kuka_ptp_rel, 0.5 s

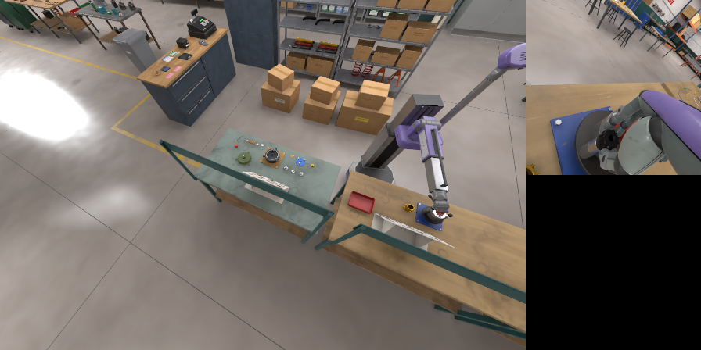R joints 5 89 251 34 -104 -110, 728 38 144, 0 -1 -100, -34 94 0, 26, tips 13 27 122, 25 67 123, 5 68 123, -7 28 65, -16 31 56. Torso joints 711. Base. Camera 1362 -1116 1626, -45 -16 -88, -17 98 -9

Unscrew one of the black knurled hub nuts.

PTP_REL {A1 -0.38, A2 -0.21, A3 -111.2, A4 -4.76, A5 34.78, A6 49.62}
GRIP(31.2)
SET_thumb({thumb_x 2.0, thumb_y 1.4, thumb_z 0.1})
SET_index({index_x -1.7, index_y 0.3, index_z 0.2})
SET_middle({middle_x 0.9, middle_y 0.0, middle_z 0.0})
SET_ring({ring_x -0.8, ring_y 3.3, ring_z 11.1})
SET_little({little_x -1.2, little_y 0.5, little_z 8.8})
